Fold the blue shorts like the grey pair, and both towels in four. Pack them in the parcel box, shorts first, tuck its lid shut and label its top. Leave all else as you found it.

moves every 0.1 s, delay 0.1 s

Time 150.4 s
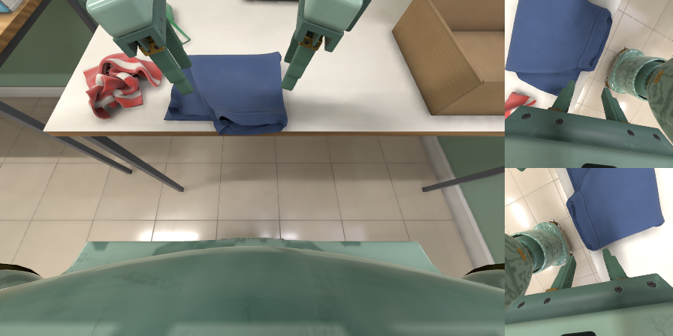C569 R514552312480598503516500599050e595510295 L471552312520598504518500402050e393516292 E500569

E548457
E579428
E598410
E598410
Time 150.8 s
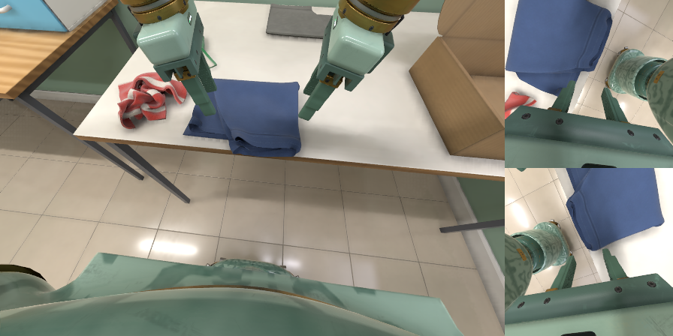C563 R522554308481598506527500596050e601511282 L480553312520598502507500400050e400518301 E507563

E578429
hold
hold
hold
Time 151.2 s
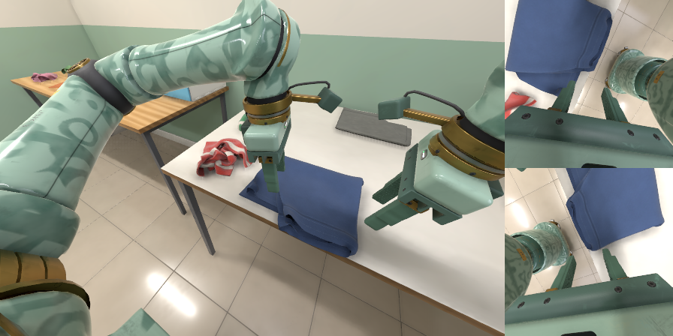C542 R550561287485598513563500577050e611519232 L513561308519598494467500406050e435525330 E530541

hold
hold
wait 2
B500502500
B502508500
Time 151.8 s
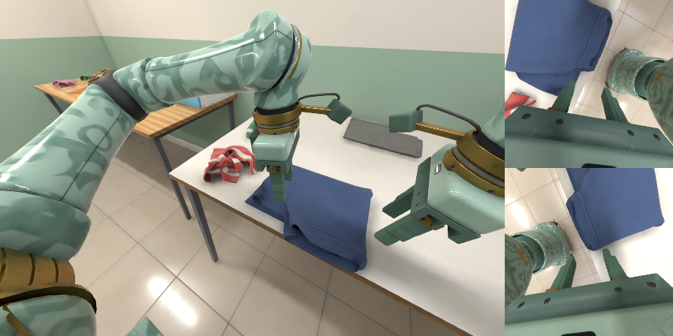C540 R551561286485598513565500576050e612519229 L515561307519598493464500407050e438526331 E531540

R499499500 B504517500
B506528501
L498500501 B508538501
B510546500
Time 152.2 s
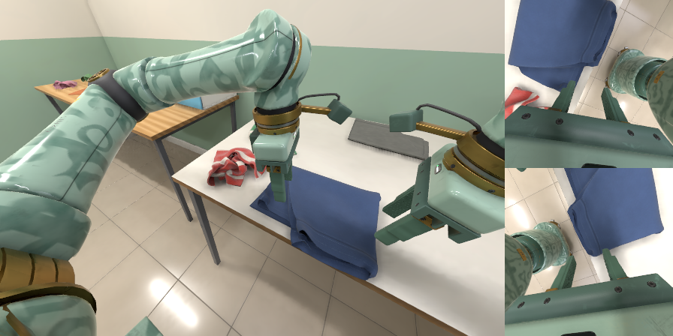C540 R551561286485598513565500576050e611519229 L515561308519598493464500407050e437526331 E531540

B512553500
B513559501
B513563501
B514565501
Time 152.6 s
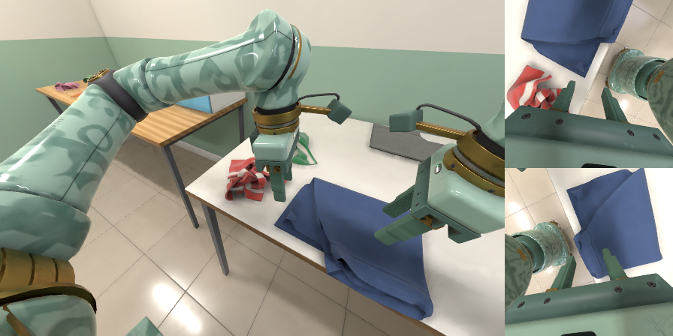C540 R551561286485598513565500576050e611519229 L515561308519598493464500407050e437526331 E531540

B514565501
B514563501
B513560501
B512555501
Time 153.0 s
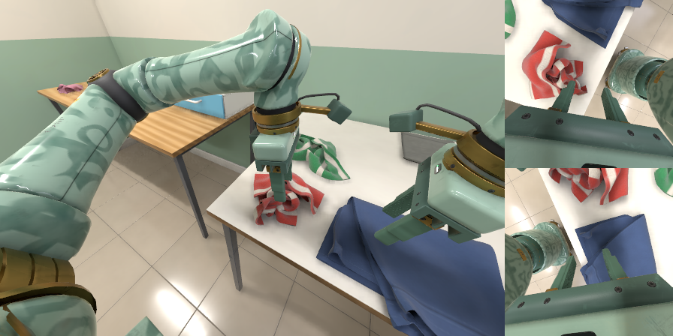C540 R551561286485598513565500576050e612519229 L515561308519598493464500407050e438526331 E531540

B511548501
B509539501
B506530500
B504520500
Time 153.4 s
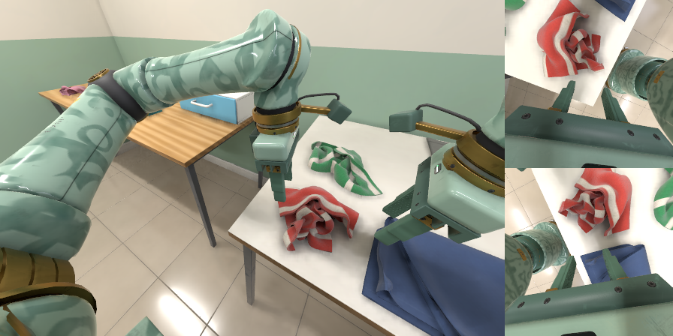C541 R551561286485598513565500576050e612519229 L515561307519598493464500407050e438526331 E531540

B502509500
hold
hold
hold
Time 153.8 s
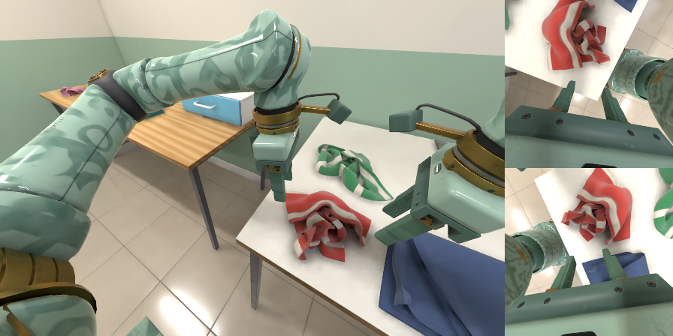C540 R551561286485598513565500576050e611519229 L515561308519598493464500407050e437526331 E531540

hold
hold
hold
E495501
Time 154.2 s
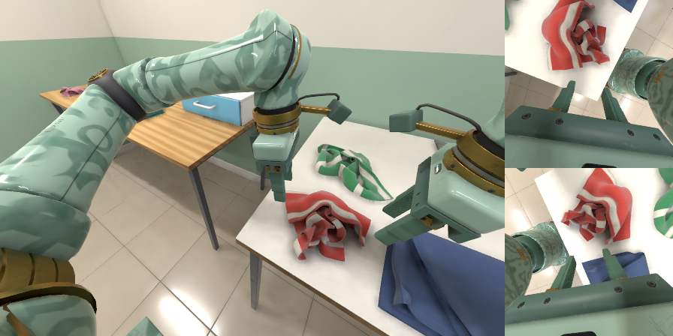C540 R551561286485598513565500576050e612519229 L515561308519598493464500407050e438526331 E531540

E474507
E443516
E413524
E399528
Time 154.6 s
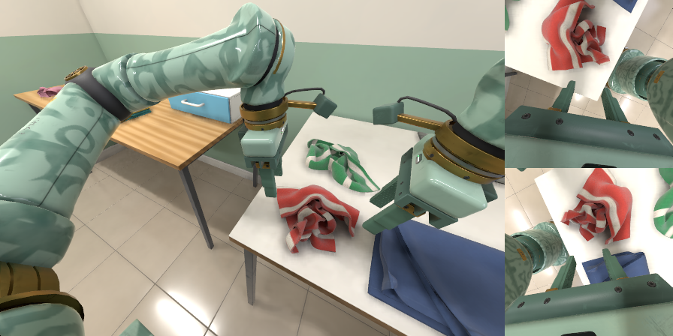C542 R546561291484598512558500582050e611518240 L507561309519598495473500404050e428525325 E526542

E405526
E432518
hold
hold
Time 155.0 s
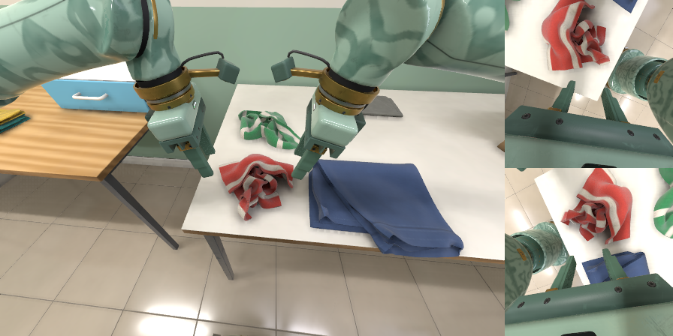C548 R518558306480598504521500598050e598516284 L475558307520598503513500401050e396523291 E503548

hold
hold
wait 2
R500501500501501500497
R500506502505504499500
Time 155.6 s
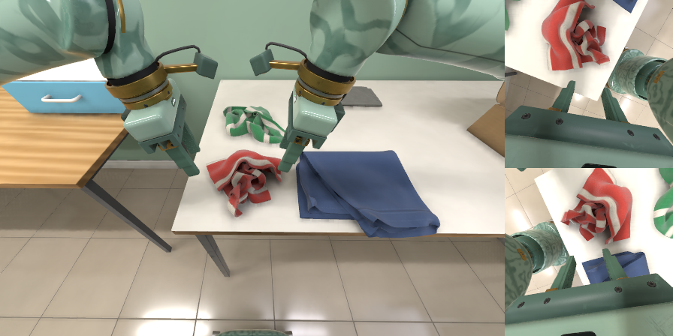C549 R514558307480598503516500599050e595516290 L471558306520598504518500402050e393523286 E500549

R500512505509506498495
R499515506511508497500
R499515506512509497500
R500515506512508498500
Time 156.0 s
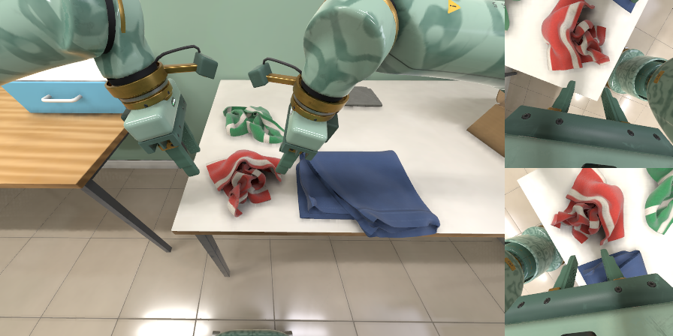C549 R513563309484597516524488596044e594516290 L471558306520598504518500402050e393523286 E500549

R500514506512508498495
R500514506512509497500
R500514506512509497497
R500514506512508497500
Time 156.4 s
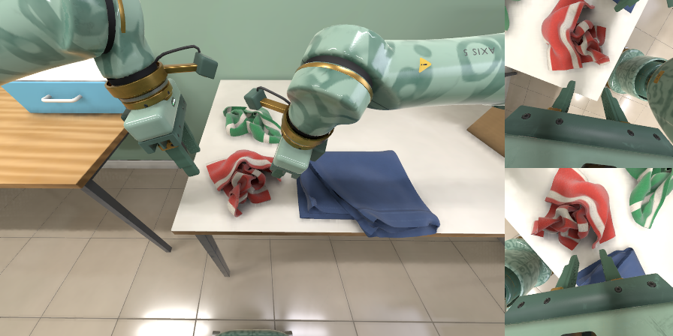C549 R513570312491593535536470589039e591516292 L471558306520598504518500402050e393523286 E500549

R500515506512508497497
R500514506512508498500
R501514505512508498497
R501514505512509497500
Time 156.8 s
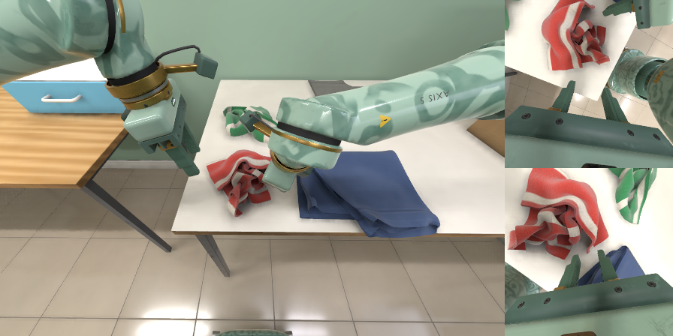C549 R513577315500586552545454576033e584516294 L471558306520598504518500402050e393522286 E500549

R500512505511508497500e474493505
R500507503507505498500e482492502
hold
R500499499500500500500
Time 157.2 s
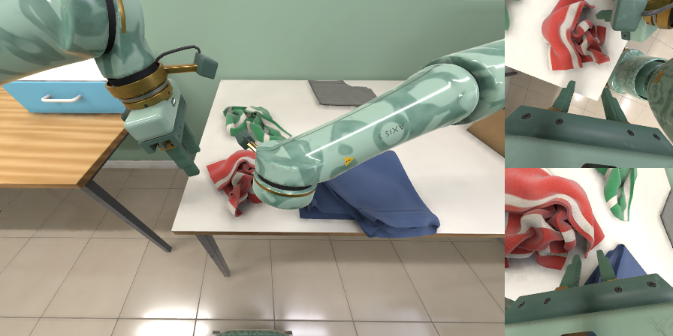C549 R514582317510577563551441563030e575514296 L471558306520598504518500402050e393523286 E500549

R500499499
R500500500
R501504503
R501508506e500502501
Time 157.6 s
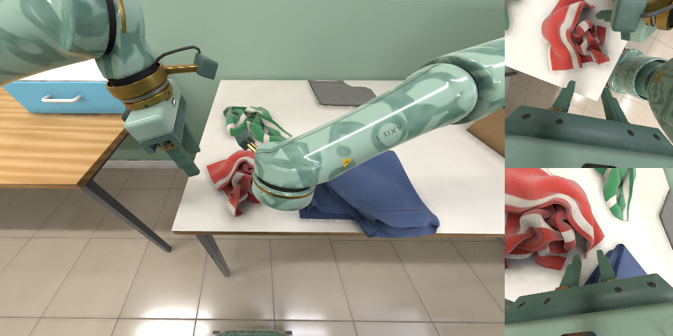C549 R514582317510577563551441563030e575514296 L471558306520598504518500402050e393523286 E500549

R502509507e498500500
R502509507e499500500
R501509507
R501510507
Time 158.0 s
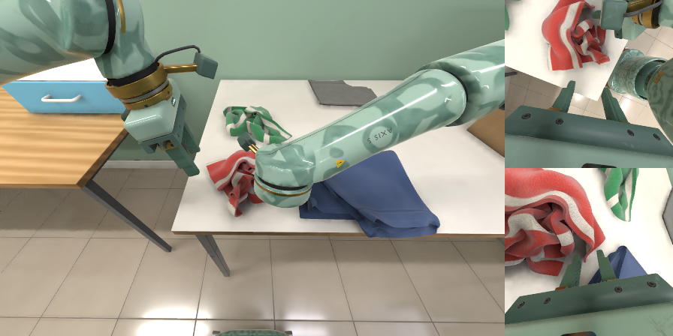C549 R514586321510577563551441563030e575514296 L471558306520598504518500402050e393523286 E500549

R501510507
R501508507
R501504504
hold
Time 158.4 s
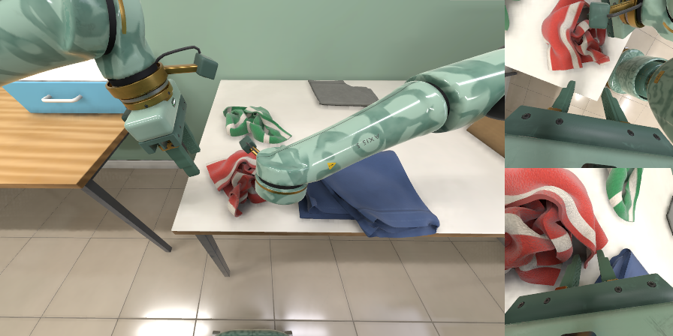C549 R515590324510577563551442563030e575518297 L471558306520598504518500402050e393523286 E500549

hold
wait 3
R499499500
hold
hold
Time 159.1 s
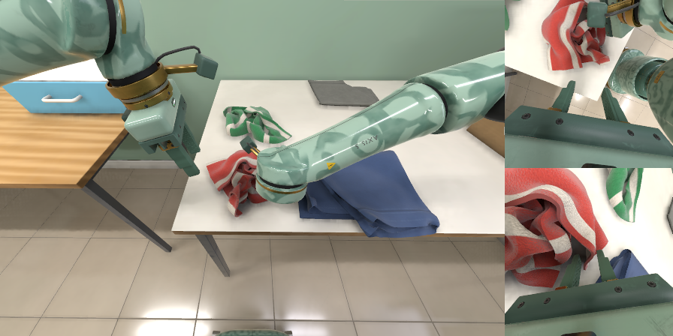C549 R515591324510577563551442563030e575518297 L471558306520598504518500402050e393523286 E500549

hold
R500499499500500500493
hold
hold
hold
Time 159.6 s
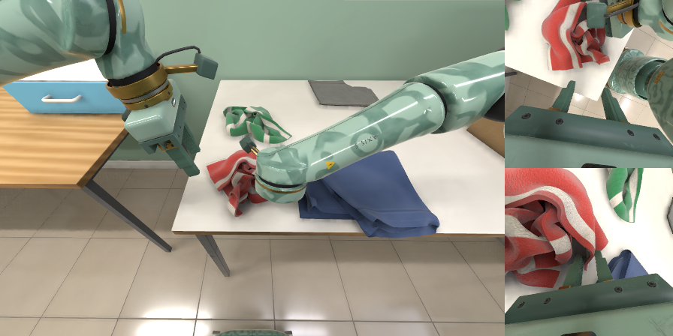C549 R515591324510577563551442563023e575518297 L471558306520598504518500402050e393523286 E500549

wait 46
R500499500500500500490
R500499500500500500490
R500499500500500500490
hold
hold
hold
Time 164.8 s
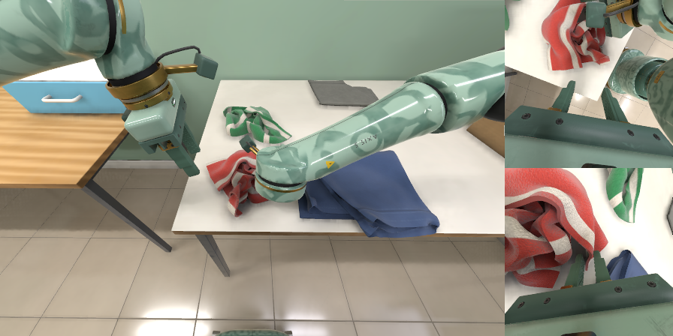C549 R515590325510577563551442563019e575518297 L471558306520598504518500402050e393523286 E500549

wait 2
R500500499500500500495
hold
R500499499
hold
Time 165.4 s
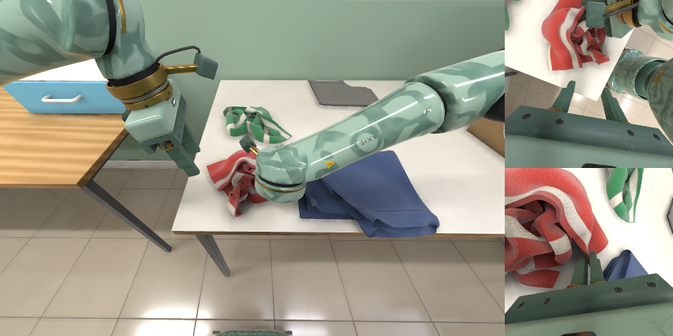C549 R515591324510577563551442563006e575518297 L471558306520598504518500402050e393523286 E500549

R500499499500500500495
hold
hold
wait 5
R504492498 L500499499500500500495
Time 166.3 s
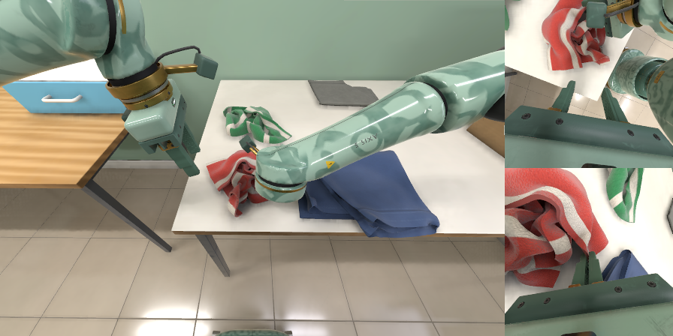C549 R515590324510577563551442564003e575518297 L471558306520598504518500402050e393523286 E500549

R507484497 L500499499500500500490
R508483497
R508486498 L500500500501499500500
R507490499498495500500 L500501501505497501500
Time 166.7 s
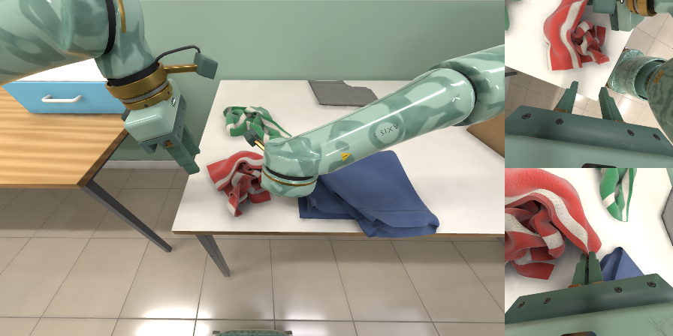C549 R517585324509577563551442564003e578515296 L471558306520598504518500402040e393523286 E500549

R505492499496490500500 L501502501509494503500
R505493499495489501500 L502503501511492504500
R504494498495489501500 L502505501511492504496
R504495498495488501500 L503508501511492503500
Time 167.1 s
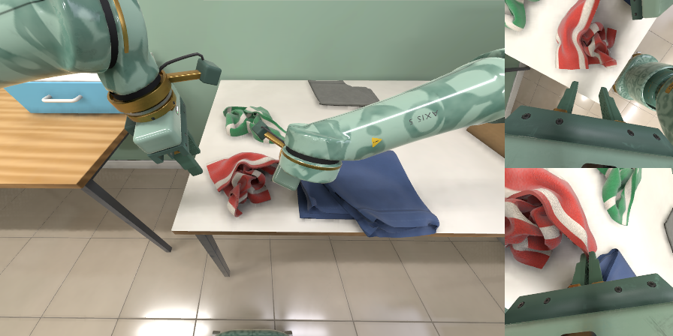C549 R520582323501581559542446573003e587513293 L471560307514597519527514405040e393521286 E500549

R504495499495488501500 L504509501511492503500
R504495499495488501500 L506511500511492504500
R504495498495488500500 L507513499511492504497
R504496498495489500500 L507515499511492504500
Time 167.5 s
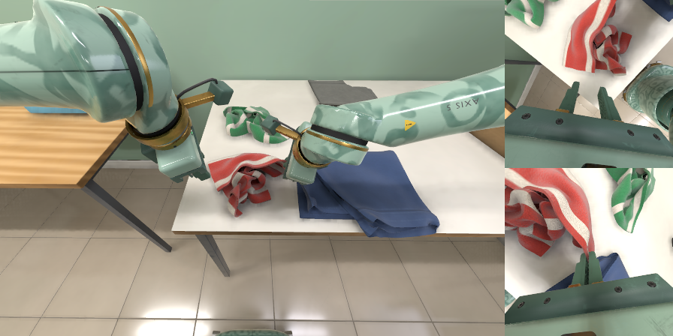C549 R521579323490585552528452583003e596515288 L474564307506593536538531413033e398518288 E500549

R504497499495489501500 L508516499511492503500
R504498499495488501500 L509517499511492503500
R503498499495488501500 L510518498511492504497
R503498499495488501500 L510520498511492504500
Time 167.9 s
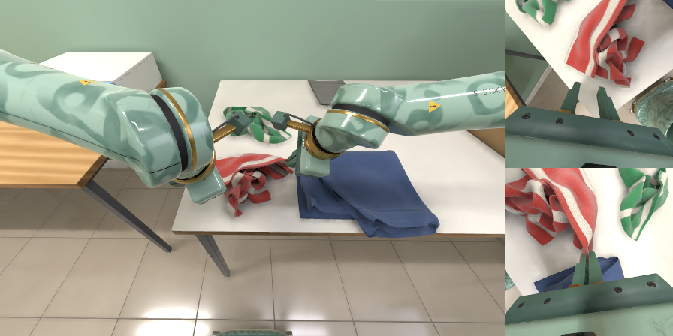C549 R523578322480588543513459590003e603516285 L478572307496586551546547425030e408515292 E500549

R503499499495489500500 L510519498510493503500
R502500499497494500500 L506512498506496502500
R500499499499498500500
R499499499
